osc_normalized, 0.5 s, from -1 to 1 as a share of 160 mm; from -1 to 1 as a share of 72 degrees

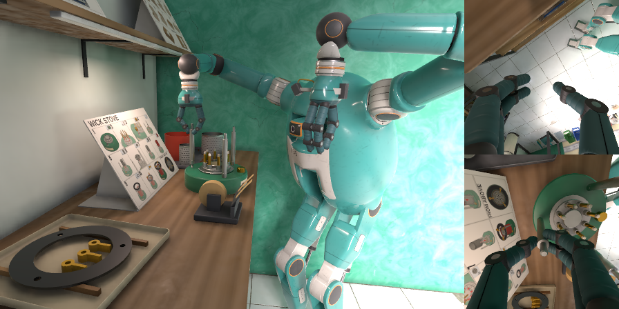R 457 -270 204, -3 4 -100, -74 67 5, 7, tips 0 -13 145, 12 10 146, -12 11 146. L 402 287 257, 1 0 -100, -96 -27 -1, 35, tips 0 27 145, 12 -25 146, -12 -25 147. Base. Camera 919 722 386, -53 -81 -24, -84 54 4

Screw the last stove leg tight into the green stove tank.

[0.001, 0.000, -0.071, 0.000, 0.000, 0.000, 1.00, 0.000, 0.000, 0.000, 0.000, 0.000, 0.000, 0.000, 0.000, 0.000, 0.000, 0.000, 0.000, 0.000, 0.000, 0.000, 0.44, 0.000, 0.000, 0.000, 0.000, 0.000, 0.000, 0.000, 0.000, 0.000, 0.000, 0.000, 0.000]
